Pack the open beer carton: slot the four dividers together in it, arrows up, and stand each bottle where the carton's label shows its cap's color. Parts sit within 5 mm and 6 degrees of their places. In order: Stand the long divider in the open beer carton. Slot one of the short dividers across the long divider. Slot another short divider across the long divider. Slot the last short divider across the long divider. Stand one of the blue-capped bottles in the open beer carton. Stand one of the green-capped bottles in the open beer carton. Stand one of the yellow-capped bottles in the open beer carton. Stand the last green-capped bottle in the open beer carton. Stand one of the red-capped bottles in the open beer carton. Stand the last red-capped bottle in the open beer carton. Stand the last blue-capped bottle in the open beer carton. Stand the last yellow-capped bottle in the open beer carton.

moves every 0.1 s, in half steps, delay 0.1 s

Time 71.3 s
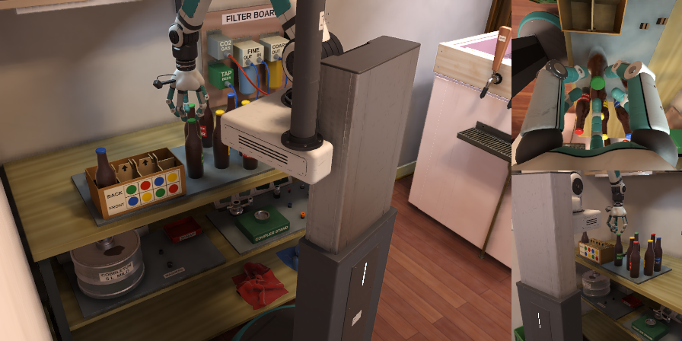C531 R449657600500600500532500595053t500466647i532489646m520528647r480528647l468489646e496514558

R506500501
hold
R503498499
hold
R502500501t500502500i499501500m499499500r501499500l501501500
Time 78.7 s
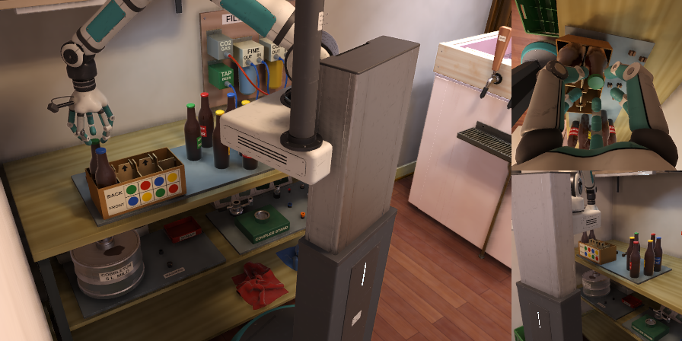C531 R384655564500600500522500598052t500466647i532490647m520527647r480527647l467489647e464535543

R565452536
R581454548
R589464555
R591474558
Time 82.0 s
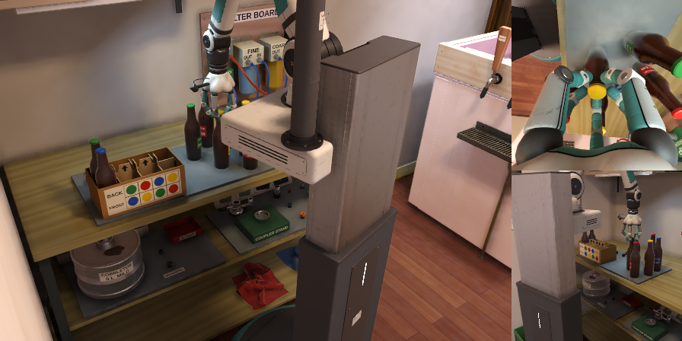C531 R471665616500600500522500598030t500477647i520494647m514519647r487518647l479493647e503517570

Rt500505500i493502499m497495499r504495499l506502499
Rt500505500i499500499m496495500r504495500l506502500
Rt500501500m498498500r501499499l501500499
Rt500505497i488504494m495494496r506492495l510503495
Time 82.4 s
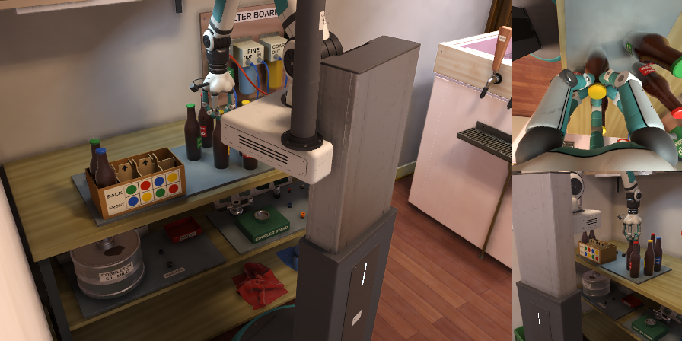C531 R470665616500600500522500598024t500481647i520494648m512516648r489516648l482494648e503517570

R503498499t500511493i479507489m490487490r510486490l517506489
R503490499i481506490m491488491
R501480498
R492470490t500511494i481506489m490487491r511485490l518505489
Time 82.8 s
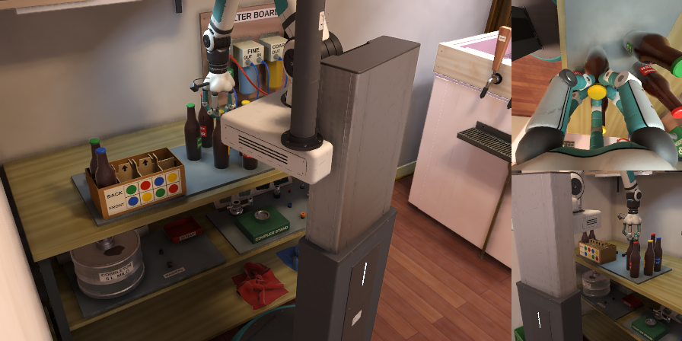C531 R470664616500600500522500598021t500482646i518494647m512516646r489515647l483495647e503516569

R480464479t500512493i479507487m489485489r512483488l520506488
R465448465t500514493i477508486m488483488r513482487l522506487
R451436453
R445430447
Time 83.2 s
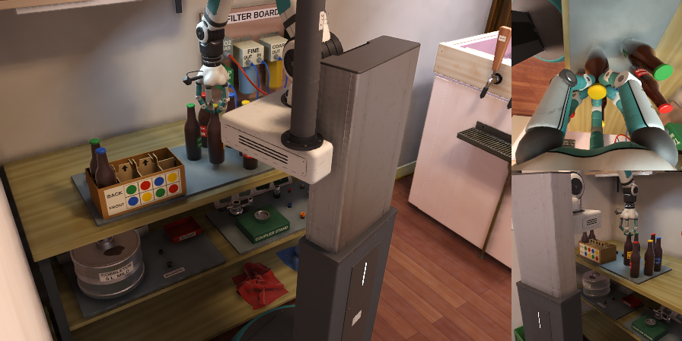C531 R463654610500600500522500598021t500482646i518495647m511515646r489515647l483495647e504511561

R443430443t500514492
R441432442
R441434442
R440436441
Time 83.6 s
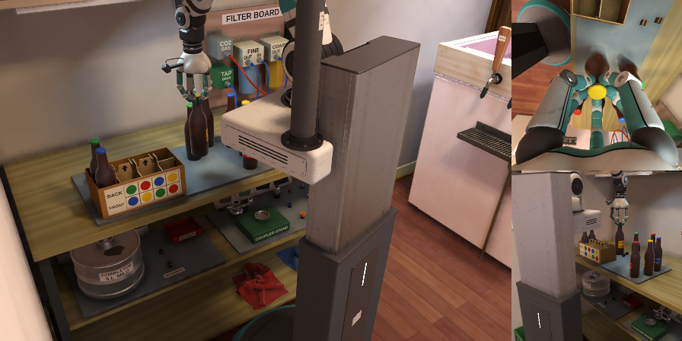C531 R450640597500600500522500598021t500482646i518495647m511515646r489515647l483495647e506507550

R438440440
R436446439
R434454435
R430464433
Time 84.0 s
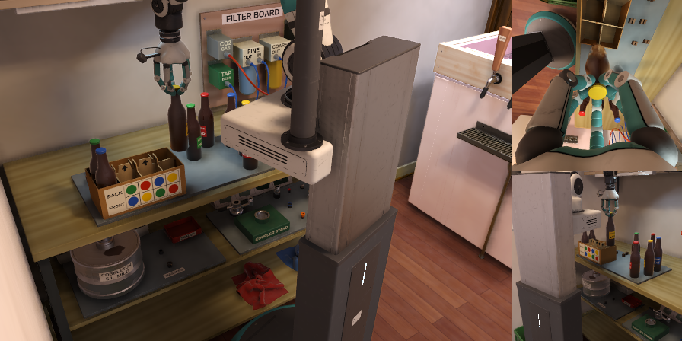C531 R435630584501600500522500598021t500482646i518495647m511515646r489515647l483495647e505505543

R428474432
R427486431
R427496431
R426502433
